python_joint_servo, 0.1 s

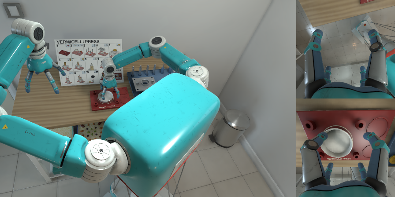R joints 81 37 -92 83 -90 68 50, 493 -140 73, 0 0 -100, -98 -21 0, 109, tips 0 -62 123, 61 0 123, 0 61 123, -61 0 123. L joints 98 57 -60 93 -72 109 -28, 449 207 409, 0 0 -100, 0 -100 0, 126, tips 0 73 123, 73 0 123, 0 -73 123, -73 0 123. Torso joints 484. Base. Camera -186 401 973, 39 -56 -73, -73 -67 12
right.servo_j([1.420, 0.644, -1.603, 1.455, -1.579, 1.195, 0.879])
right.gripper.move(0.109)
right.move_thumb(0.000, -0.062, 0.123)
right.move_index(0.061, 0.000, 0.123)
right.move_middle(0.000, 0.061, 0.123)
right.move_ring(-0.061, 0.000, 0.123)
left.servo_j([1.709, 0.987, -1.045, 1.618, -1.252, 1.906, -0.487])
left.gripper.move(0.126)
left.move_thumb(0.000, 0.073, 0.123)
left.move_index(0.073, 0.000, 0.123)
left.move_middle(0.000, -0.073, 0.123)
left.move_ring(-0.073, 0.000, 0.123)
torso.move(0.484)
base.move(0.000, 0.000, 0.000)

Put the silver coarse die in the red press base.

right.servo_j([1.422, 0.802, -1.625, 1.692, -1.612, 1.178, 0.962])
right.gripper.move(0.083)
right.move_thumb(0.000, -0.047, 0.123)
right.move_index(0.049, 0.000, 0.123)
right.move_middle(0.000, 0.049, 0.123)
right.move_ring(-0.049, 0.000, 0.123)
left.servo_j([1.708, 0.987, -1.046, 1.619, -1.253, 1.905, -0.487])
